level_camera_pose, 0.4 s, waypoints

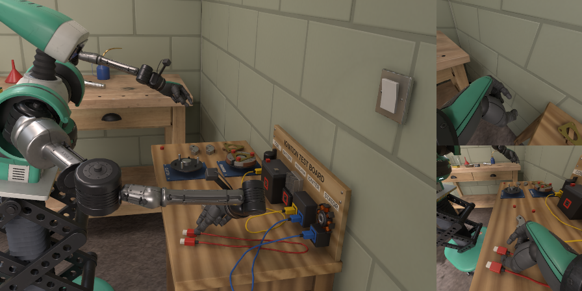R -32 566 897, -61 79 5, 9 0 100, 15, tips 15 26 124, 15 69 125, 6 44 74, -10 40 66, -22 39 60. L -112 456 1670, 67 71 -22, -31 -1 -95, 15, tips 14 -26 124, 15 -68 125, 7 -43 74, -10 -41 66, -22 -39 60. Base. Camera 598, 1 36 93, 100 -3 0
R492641474439579505509500600015t500500500i500500500m500500500r500500500l500500500 L472614667567571478469499405015t500500500i500500500m500500500r500500500l500500500 B500500500

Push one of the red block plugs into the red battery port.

R489646475439579505509500600011t500504500i499497500r500500499 L472614668567571478469499405015t499500500
